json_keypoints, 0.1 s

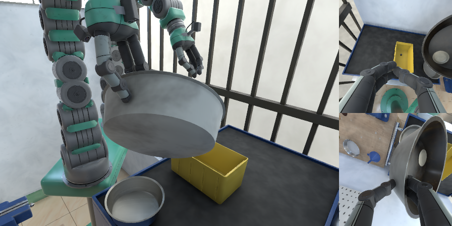R 301 -529 336, 23 -28 -93, 41 90 -17, 0, tips 0 -6 145, 12 8 146, -12 11 146. L 443 -194 305, 40 -47 -79, -67 -73 9, 0, tips 0 4 143, 12 -6 147, -12 -6 146. Camera 374 -838 435, -1 92 -40, 100 3 3
{"right": {"points": [273.1, -494.8, 448.1, 296.7, -537.6, 338.1, 304.8, -519.6, 334.6], "thumb": [0.0, -6.4, 145.1], "index": [11.5, 8.0, 146.2], "middle": [-11.5, 10.7, 146.3]}, "left": {"points": [395.0, -137.8, 399.8, 436.6, -201.1, 306.1, 450.1, -186.4, 304.3], "thumb": [0.0, 3.5, 143.0], "index": [11.5, -5.7, 146.5], "middle": [-11.5, -6.0, 146.2]}}

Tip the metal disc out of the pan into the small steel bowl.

{"right": {"points": [260.0, -483.5, 444.8, 271.8, -538.9, 338.5, 281.5, -521.8, 332.6], "thumb": [0.0, 12.5, 135.9], "index": [11.5, -13.0, 134.5], "middle": [-11.5, -14.6, 131.2]}, "left": {"points": [400.3, -94.0, 402.9, 440.4, -154.8, 306.9, 453.7, -139.9, 305.1], "thumb": [0.0, 3.6, 144.0], "index": [11.5, -5.6, 146.6], "middle": [-11.5, -5.7, 146.1]}}
